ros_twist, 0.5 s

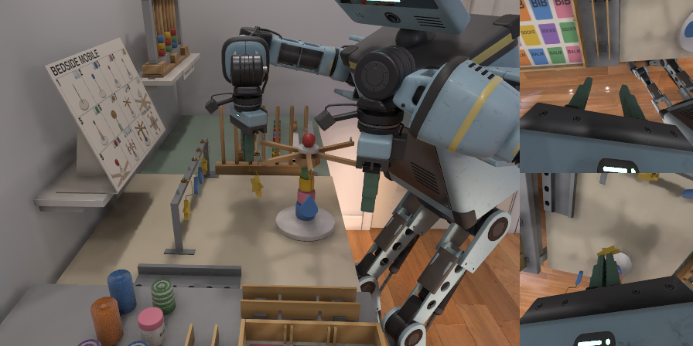R 496 -77 254, 0 0 -100, 9 -100 0, 3. L 413 301 316, -1 0 -100, -65 -76 1, 50. Base. Camera 806 801 653, -33 -84 -43, -93 36 -1

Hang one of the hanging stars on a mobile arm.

right_twist: {linear: {x: -0.022, y: 0.000, z: -0.022}, angular: {x: 0.00, y: 0.00, z: 0.03}}
right_gripper: {position: 0.000}
left_twist: {linear: {x: 0.000, y: 0.000, z: 0.000}, angular: {x: 0.00, y: 0.00, z: 0.00}}
left_gripper: {position: 0.050}
cmd_vel: {linear: {x: 0.000, y: 0.000}, angular: {z: 0.000}}
